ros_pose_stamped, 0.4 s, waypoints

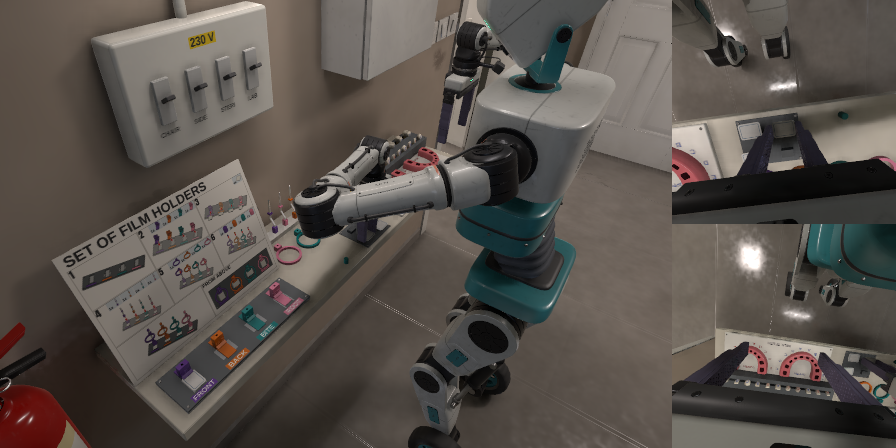R 290 -200 222, 0 0 -100, 0 100 0, 128. L 352 135 25, 0 0 -100, 0 100 0, 40. Base. Camera -111 930 795, 45 -63 -63, -81 -59 2
right_pose: {position: {x: 0.2897, y: -0.2000, z: 0.2223}, orientation: {x: 0.000, y: -1.000, z: 0.000, w: 0.000}}
right_gripper: {position: 0.1280}
left_pose: {position: {x: 0.3522, y: 0.1354, z: 0.0250}, orientation: {x: 0.001, y: 1.000, z: -0.002, w: 0.002}}
left_gripper: {position: 0.0404}
base: {forward: 0.0000, left: 0.0000, turn_left: 0.000}

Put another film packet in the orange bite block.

right_pose: {position: {x: 0.2896, y: -0.2002, z: 0.2224}, orientation: {x: 0.000, y: -1.000, z: 0.000, w: 0.000}}
left_pose: {position: {x: 0.3609, y: 0.2928, z: 0.0518}, orientation: {x: 0.001, y: 1.000, z: -0.002, w: 0.003}}
left_gripper: {position: 0.0376}
base: {forward: -0.0002, left: 0.0000, turn_left: 0.000}
